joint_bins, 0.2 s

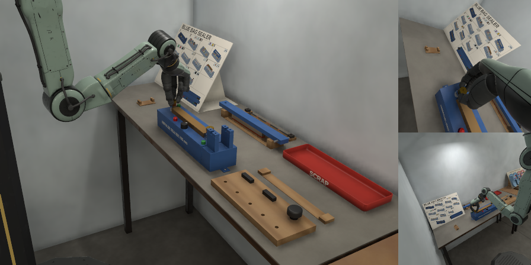R joints 1 -2 119 20 -86 -30, 517 80 107, -1 1 -100, 83 56 0, 15, tips 19 40 148, 30 74 149, 8 73 149, -14 49 75. Torso joints 686. Base. Camera -225 -1154 671, 51 74 -43, 83 -56 2

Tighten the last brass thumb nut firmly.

120 123 133 109 137 158 1 128 128 128 128 127 128 128 128 128 128 128 127 128 128 128 128
